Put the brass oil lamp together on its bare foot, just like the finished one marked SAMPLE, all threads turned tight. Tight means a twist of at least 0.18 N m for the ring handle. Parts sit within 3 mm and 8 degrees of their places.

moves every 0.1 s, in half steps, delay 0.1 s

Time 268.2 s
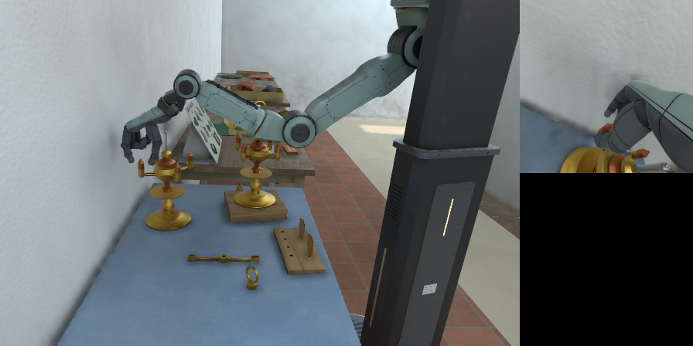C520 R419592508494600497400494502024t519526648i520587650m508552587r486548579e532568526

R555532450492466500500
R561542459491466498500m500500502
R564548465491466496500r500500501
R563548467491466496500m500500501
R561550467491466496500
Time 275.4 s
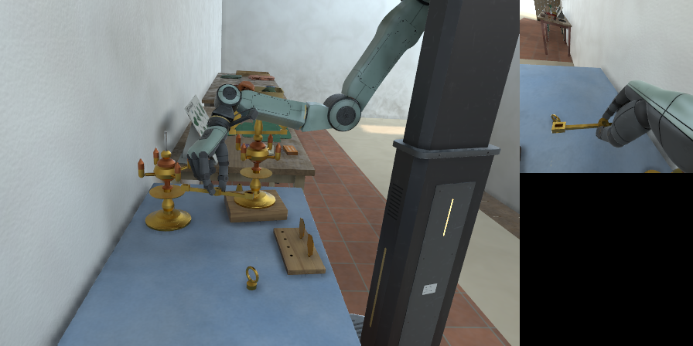C520 R474596484521595476433496426007t521539649i521576650m508554576r486552567e565554533

R469458539502536500500
R469460539500538500500
R467460539500538500500
R467462539500536500500t502520494
R468464541500536502500
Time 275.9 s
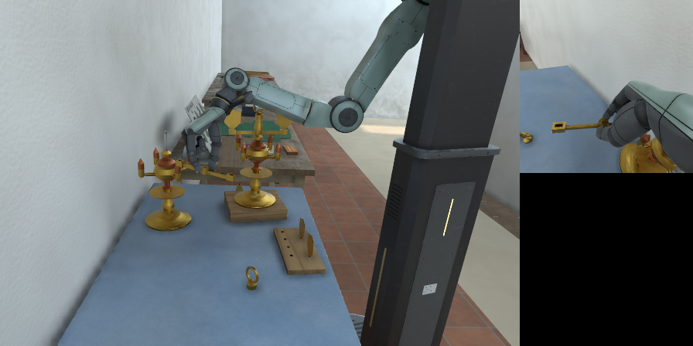C520 R465585494511595471411497454007t521539649i521576650m508554576r486552567e566554535

R468466541502536502500
R466468542502536500500
R466470542500536500500
R466470542500538500500
R464470542500538500500
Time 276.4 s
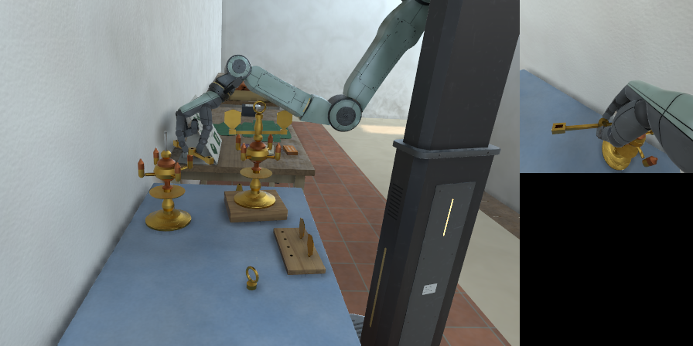C520 R455576506501595469401497488007t521539649i521576650m508554576r486552567e564553536

R464468542502536502500
R463468540502536502500
R463468538500536500500
R463470540500538500500
R461472540502538500500
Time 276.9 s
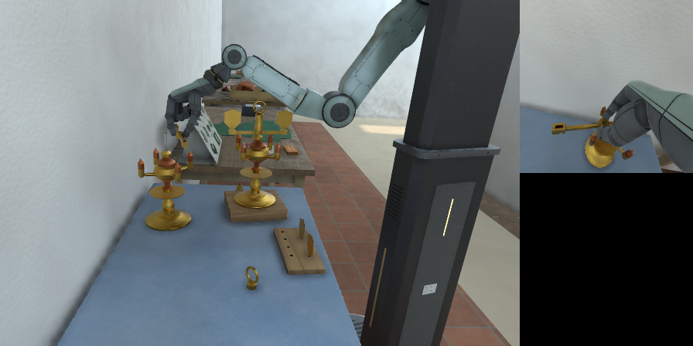C520 R444568517490595470403497523007t521539649i521576650m508554576r486552567e558550535

R463482540502536500500
R462490542502536500500
R465502538502532500500
R473512530500526500500
R484514520500518502500
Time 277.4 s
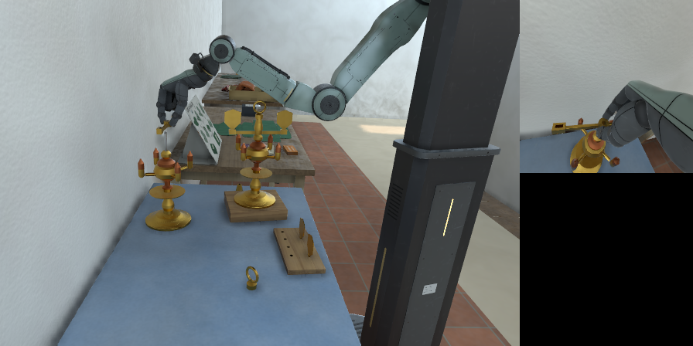C520 R433565528481595475416498554007t521539649i521576650m508554576r486552567e551545535

hold
hold
R502500500502500500500
R502500500
R502500500500498500500
